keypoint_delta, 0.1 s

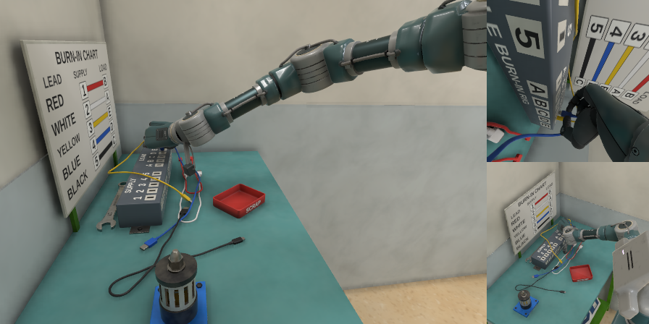R -241 293 803, -17 48 86, -98 -4 -17, 2, tips 17 34 107, 19 56 109, 7 45 62, -10 43 55, -22 42 51. Base. Camera 1194, 2 39 92, 100 -4 0

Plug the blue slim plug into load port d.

R500503500496500499505501500t501509496i502491495m500500500r500500500l501499500 B500500500
